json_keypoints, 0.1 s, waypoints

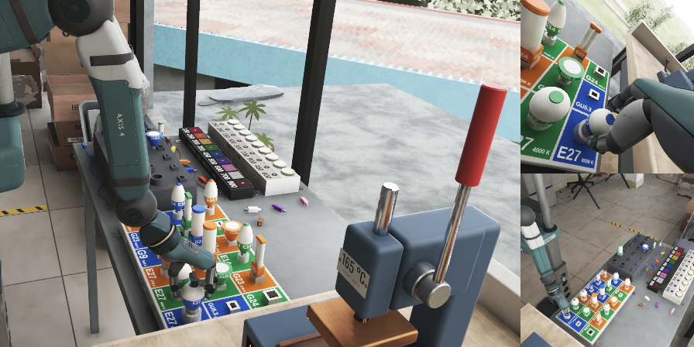R 192 492 101, 0 0 -100, 29 96 0, 30, tips 17 15 125, 14 76 125, 6 44 70. Base. Camera 1010 195 787, -81 41 -42, 41 91 10
{"arm": {"points": [192.5, 492.0, 221.3, 185.1, 467.9, 101.4, 199.5, 515.5, 101.3], "thumb": [17.1, 15.0, 124.5], "index": [13.9, 75.7, 125.3], "middle": [6.3, 43.7, 69.6]}, "base": [0.0, 0.0, 0.000]}

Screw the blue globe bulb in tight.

{"arm": {"points": [191.7, 492.2, 222.0, 184.2, 466.2, 102.1, 199.8, 517.2, 101.9], "thumb": [10.1, 12.0, 124.5], "index": [18.9, 77.7, 125.3], "middle": [6.3, 43.7, 69.0]}, "base": [-0.3, 0.0, 0.000]}
